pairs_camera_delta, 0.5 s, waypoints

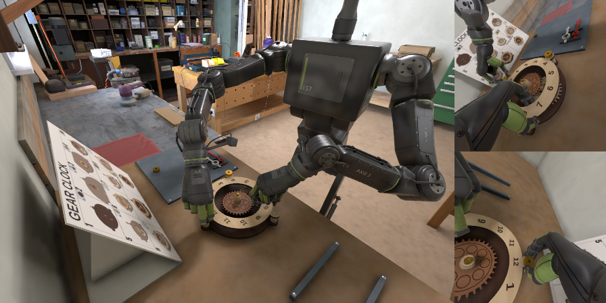R -59 168 576, -1 84 55, 18 54 -82, 16, tips 12 33 123, 23 63 125, 6 65 125, -10 43 56, -22 42 51. L 119 149 632, -4 84 54, 100 6 -2, 26, tips 15 -27 124, 23 -67 125, 6 -68 125, -10 -43 56, -22 -42 51. Base. Camera 1362, 2 -84 -54

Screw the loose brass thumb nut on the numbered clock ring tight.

R: position x=-1 y=+0 z=+0 rotation rx=+0.0 ry=+5.0 rz=+3.1 grip=-15 thumb thumb_x=+8 thumb_y=+18 thumb_z=-7 index index_x=-1 index_y=-7 index_z=-3 middle middle_x=+0 middle_y=-10 middle_z=-4 ring ring_x=+0 ring_y=+0 ring_z=+0 little little_x=+1 little_y=+0 little_z=+0 | L: position x=+0 y=+0 z=+0 rotation rx=+0.1 ry=-0.1 rz=+0.0 grip=-15 thumb thumb_x=+3 thumb_y=-17 thumb_z=-5 index index_x=-1 index_y=+7 index_z=-2 middle middle_x=-1 middle_y=+8 middle_z=-2 ring ring_x=+0 ring_y=+0 ring_z=+0 little little_x=+0 little_y=+0 little_z=+0 | base forward=+0 left=+0 turn_left=+0.0
